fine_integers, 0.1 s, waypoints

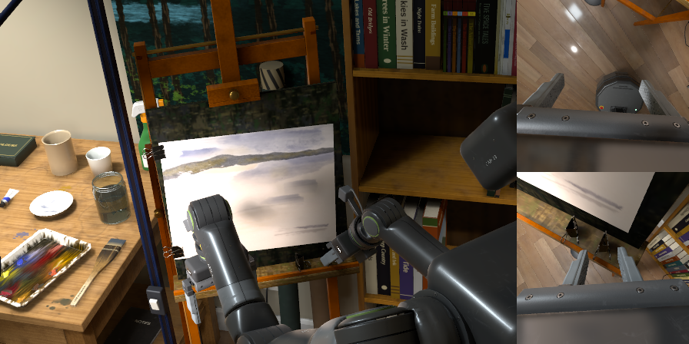R 706 -47 995, 63 18 -75, 23 -97 -4, 42. L 642 236 1047, 0 0 -100, 0 -100 0, 110. Camera -543 646 2138, 77 -33 -54, -46 -88 -10
70625,-4743,99541,-28163,-3106,-10524,4214,64166,23604,104749,31409,-2,-43,11000

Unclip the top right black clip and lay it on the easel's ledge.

69422,-5245,101007,-28137,-3117,-10533,4214,64096,23611,104790,31418,-1,-16,11000
